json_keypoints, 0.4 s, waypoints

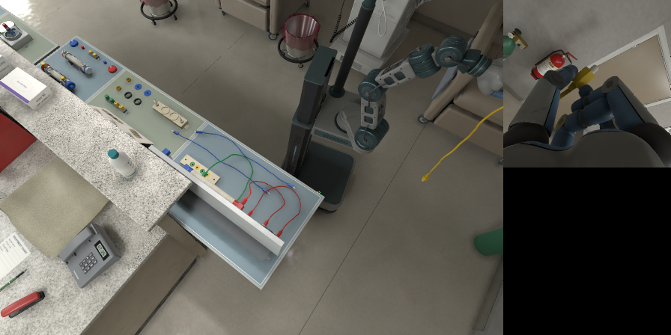R 477 -185 1557, 98 -18 -12, -15 -96 22, 10, tips 0 -33 167, -17 0 125, 0 -4 145, 23 0 95. Base. Camera -28 -981 2247, -19 37 -91, 91 41 -3
{"arm": {"points": [360.2, -164.1, 1570.7, 479.6, -170.9, 1553.3, 475.2, -199.9, 1560.0], "thumb": [0.0, -33.0, 167.1], "index": [-16.7, 0.0, 124.6], "middle": [0.0, -4.0, 145.3], "ring": [22.6, 0.0, 95.4]}, "base": [0.0, 0.0, 0.000]}

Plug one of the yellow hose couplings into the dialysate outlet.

{"arm": {"points": [356.5, -163.3, 1572.0, 475.2, -175.8, 1555.9, 472.1, -195.0, 1560.3], "thumb": [0.0, -15.7, 163.5], "index": [-20.2, 0.0, 120.5], "middle": [0.0, -19.6, 131.5], "ring": [23.4, 0.0, 98.9]}, "base": [-62.8, 3.0, -0.102]}
